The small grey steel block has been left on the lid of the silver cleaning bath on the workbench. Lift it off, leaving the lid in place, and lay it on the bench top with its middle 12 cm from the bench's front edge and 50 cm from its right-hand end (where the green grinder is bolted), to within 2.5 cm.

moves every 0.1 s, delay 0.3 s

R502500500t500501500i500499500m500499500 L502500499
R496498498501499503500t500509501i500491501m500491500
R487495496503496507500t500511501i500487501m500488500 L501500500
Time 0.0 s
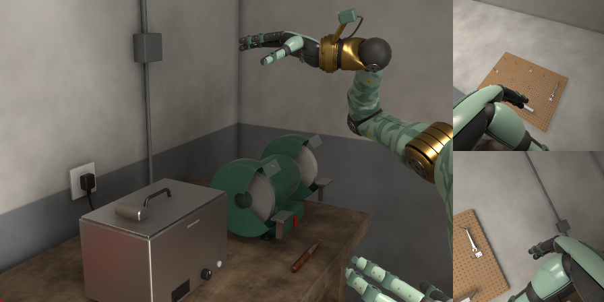C517 R514519466406519471467477591080t513490603i518589604m503590605e574555495 L544566359467495594584543532081t513510603i518411604m503411605e609555292

R479495495506495510500t500515501i500486501m500488500
R473495494510495512500t500512500i500488500m500488500
R473497493512495512500t500512500i500489500m500488500
R475499493514495511500t500502500i500500499m500499500
R477501493515496510500t500512499i500494499m500496499
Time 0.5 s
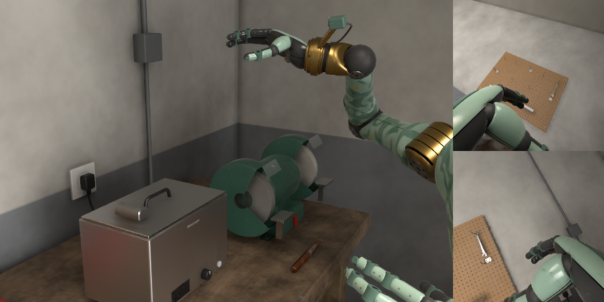C517 R506517464406511466465467587061t513502605i518575606m503578605e574557495 L544566359467495594584543532081t513510603i518411604m503411605e609555292

R479504492516496508500t500504500i500497500m500496500
R481506491517496507500t500509499i500492500m500495500
R483507491517497506500t502520496i500485498m500490499
R484509491517497505500t500503500i500497500m500499500
R484511491517496504500t500494500i500504500m500499500
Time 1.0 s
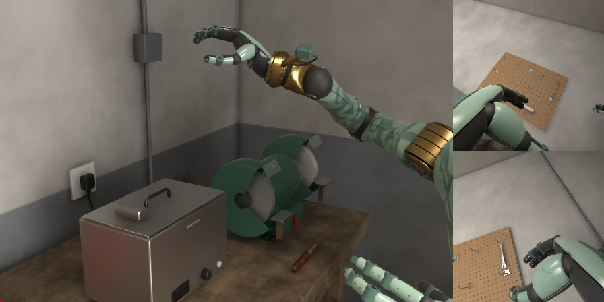C517 R492517460408505460466437570040t513514604i518566605m503568605e574558495 L544566359467495594585543532081t513510603i518411604m503411605e609555292

R485512491517496502500t499488502m500503501
R487512491518497501500
R488513492518497501500
R488515492517496501500
R489515492517496500500
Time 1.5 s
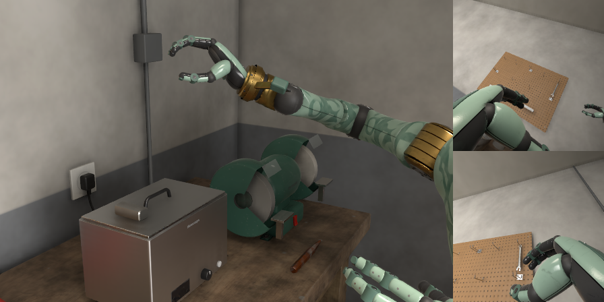C517 R482524455411513457467416543037t513515604i518564605m503565605e571557495 L544566359467495594585543532081t513510603i518411604m503411605e609555292

R489516493518497499500
R490517493518497498500
R491518494517496497500
R492518495517496497500
R492519496517497497500
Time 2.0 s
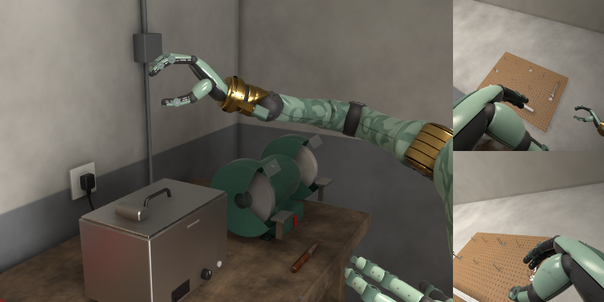C517 R474533451414528458465407510039t513513605i518565605m503566606e567555493 L544566359467495594585543532081t513510603i518411604m503411605e609555292

R492520496518497496500
R493520497517496496500
R494520498517496495500
R494521499517496495500
R495520500517497494500e490499495
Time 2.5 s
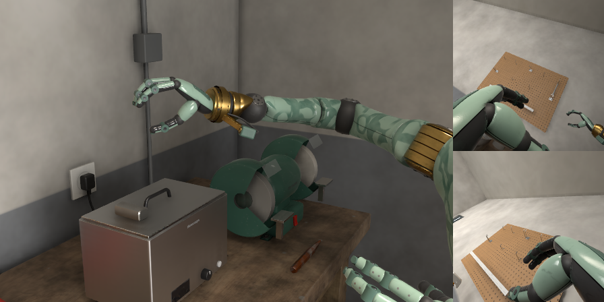C517 R469545449419547465459412476039t513513605i518565605m503566606e564553492 L544566359467495594585543532081t513510603i518411604m503411605e609555292

R496520502517498494500
R496521503516498493500
R497520503516497493500
R497520504516497493500
R498520505517498492500
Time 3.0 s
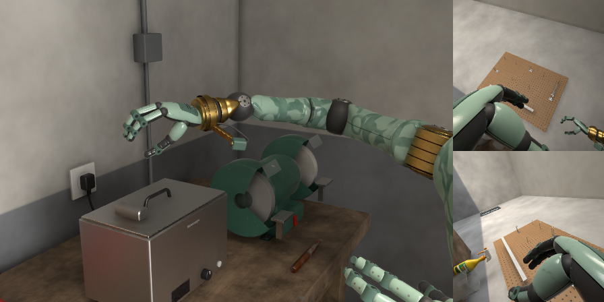C517 R465558451427565478452430447039t513513605i518565605m503566606e559553489 L544566359467495594585543532081t513510603i518411604m503411605e609555292

R499519506516498492500
R499519507516499492500
R500518508516499491500
R501517508516499491500
R501517509516499491500
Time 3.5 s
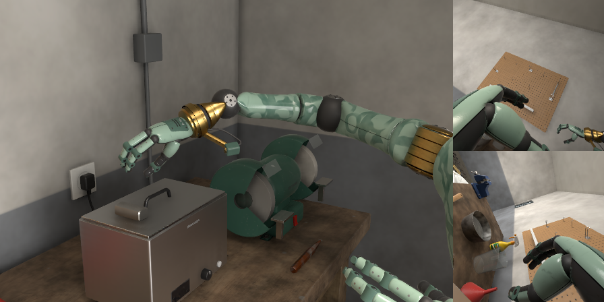C517 R463570454439579497447457427039t513513605i518565605m503566606e554550486 L544566359467495594585543532081t513510603i518411604m503411605e610555292

R501516511515500491500
R502513510514500492500
R503509507511500493500
R503505504507500496500
hold
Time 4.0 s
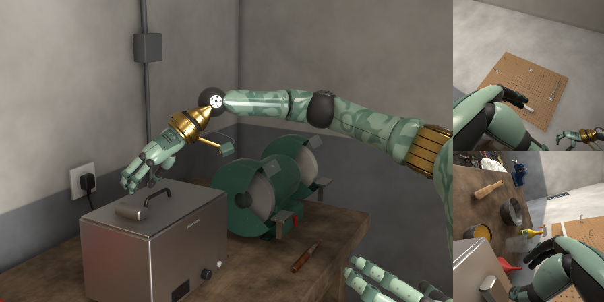C517 R463580461454586521443490418039t513513605i518565605m503566606e549547481 L544566359467495594585543532081t513510603i518411604m503411605e610555292

hold
hold
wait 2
R503500498
R504500498
hold
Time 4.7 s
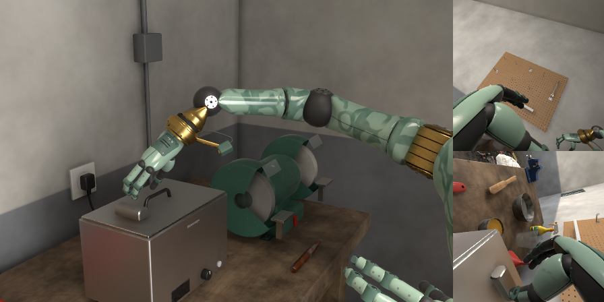C517 R463582463459586529443500418039t513513605i518565605m503566606e547546479 L544566359467495594584543532081t513510603i518411604m503411605e610555292

hold
R496510502500501500500
R490520505
R489523506
R491520505500500500500
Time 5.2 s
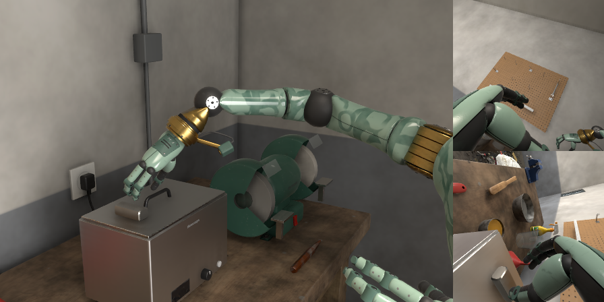C517 R464582463458586529443500418039t513513605i518565605m503566606e547546479 L544566359467495594585543532081t513510603i518411604m503411605e610555292

R495514504
R498509502
hold
R503500499
hold
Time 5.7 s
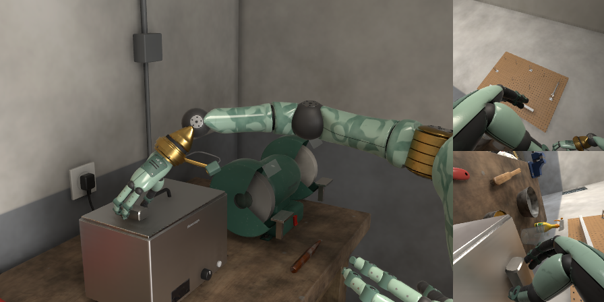C517 R458593466459587529442500418039t513513605i518565605m503566606e542551474 L544567359467495594585543532081t513510603i518411604m503411605e610555292

hold
Rt500506500i500496501m500495500
Rt500507500i500488501m500488500
Ri500489500
Rt500505500i500493500m500494500
Rt500501499i500497499m500498499
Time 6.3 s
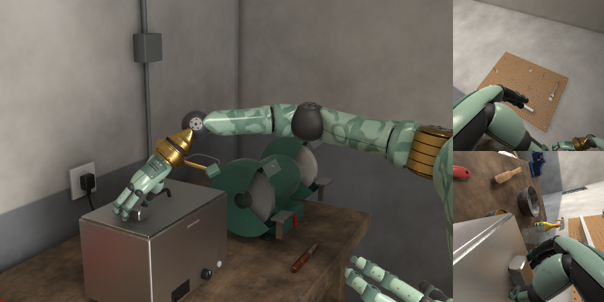C517 R458594466459587529442500418038t513514605i518565605m503565606e542552474 L544566359467495594584543532081t513510603i518411604m503411605e610555292

Rt501511497i500493498m500497498
Rt502520494i500487496m500493497
Rt502525492i499484495m500491497
R503498499
R504491498
R507482497i500484494
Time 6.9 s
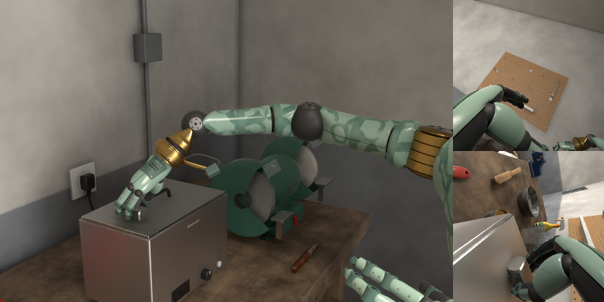C517 R458594466459587529442500418023t513520604i518556605m503557605e542552474 L544567359467495594585543532081t513510603i518411604m503411605e610555292

R516475491500500500500m501491496
R523473487
R519481490t502522493i499486495m501492497
hold
Rt502521493
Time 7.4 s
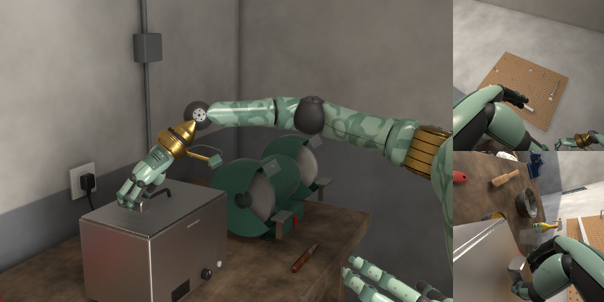C517 R460588465459587529442500418022t513520604i518555605m503556606e545548477 L543567360467495594585543532081t513510603i518411604m503411605e610555292

Ri499487496
Rt501521494
hold
hold
R504497499
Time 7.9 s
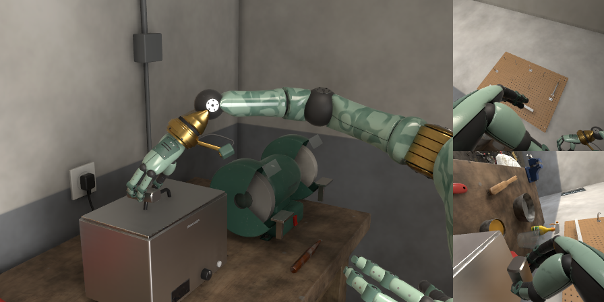C517 R464583463460587529442500418022t513520604i518555605m504556605e547546479 L544566359467495594585543532081t513510603i518411604m503411605e610555292

Rt501520494m500493497
Rt501519494i499487496
R502499498i499488496
Ri499487496
R510498499t501521494m500492497e502504504
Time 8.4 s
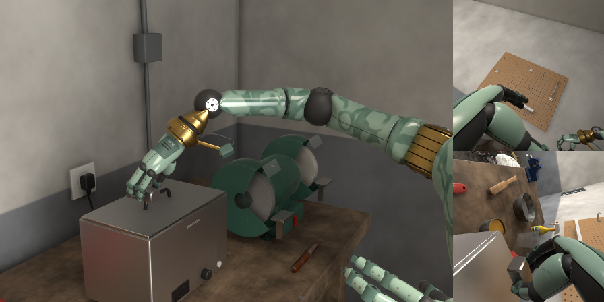C517 R464583463459587529442500418022t513520604i518555605m504556605e548546479 L544566360467495594584543532081t513510603i518411604m503411605e610555292

R522498499
R535499501
R545501505
R550504509
R549508512
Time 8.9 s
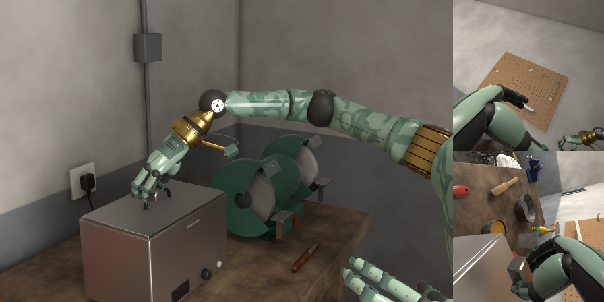C517 R468583462459587529442500418022t513520604i518555606m504556605e551547483 L544567359467495594585543532081t513510603i518411604m503411605e610555292

R545514515
R542518518
R539523519
R536527519e540523502
R533531519
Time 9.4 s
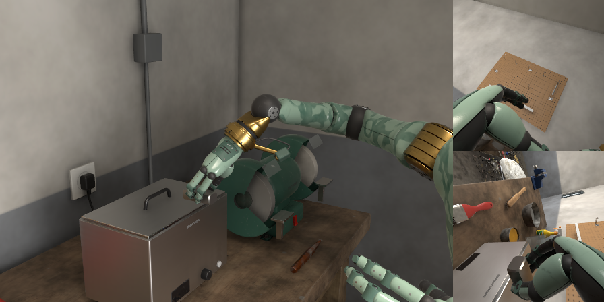C517 R493587468459586529442499418022t513520604i518555606m504556605e572559495 L544566360467495594584543532081t513510603i518411604m503411605e610555292

R529535519
R525539517
R520542514
R515544511e514513493
R512546509e508514493
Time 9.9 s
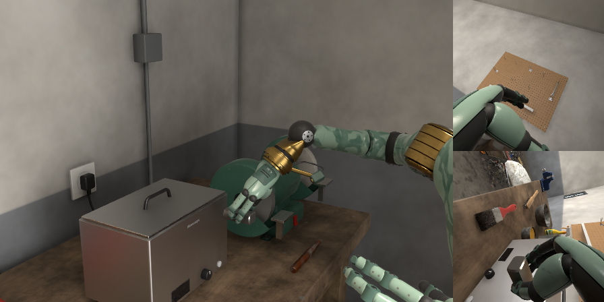C517 R511603479459586529442500418022t513520604i518555606m504556605e594572495 L544566360467495594585543532081t513510603i518411604m503411605e610555292

R509543506e503513494
R507537504
R505529501
R503521500
R502514500
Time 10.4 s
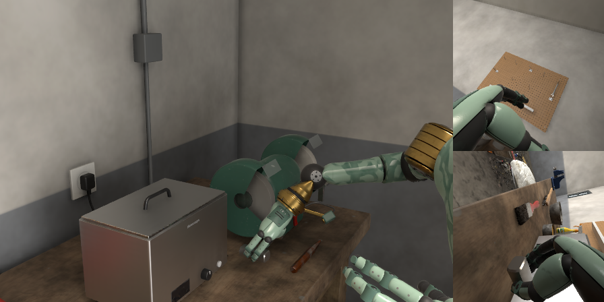C517 R518626485459587529442500418022t513520604i518555606m504556605e601579491 L544566360467495594585543532081t513510603i518411604m503411605e609555292

R502509499
R502504499
hold
hold
hold
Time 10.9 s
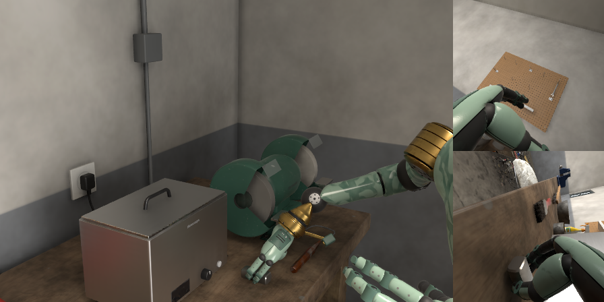C517 R519640486459587529442500418022t513520604i518555606m504556605e600583489 L544566360467495594585543532081t513510603i518411604m503411605e609555292

Rt502515496i499490497m500495498
Rt501505499i500497499m500498499
R501499500t500499500i500501500m500501500
Rt500498500i500502500m500502500
R501498500t500497500i500503500m500503500
R501496500t500496500i500504500m500504500
R501489500t500489500i500513500m500511500 L502500499
R502480499t500487500i500516500m500515500e504494502
